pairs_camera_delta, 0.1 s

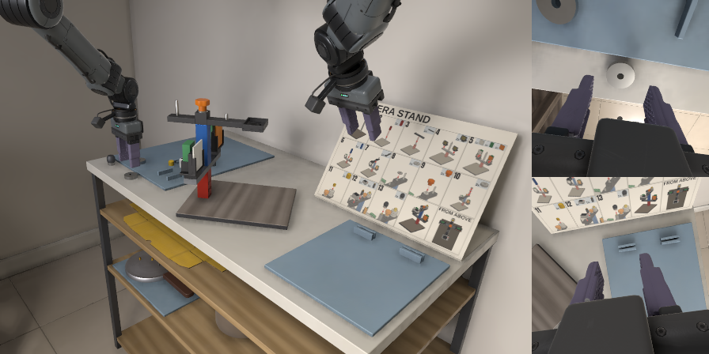R 197 -97 841, 35 65 68, 69 31 -65, 43. L -406 -52 1233, -4 92 39, 69 31 -66, 58. Base. Camera 511, 4 -92 -39

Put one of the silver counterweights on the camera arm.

R: position x=+0 y=+0 z=+0 | L: position x=+0 y=+4 z=+2 rotation rx=+0.0 ry=-0.4 rz=-0.2 | base forward=+0 left=+0 turn_left=+0.0
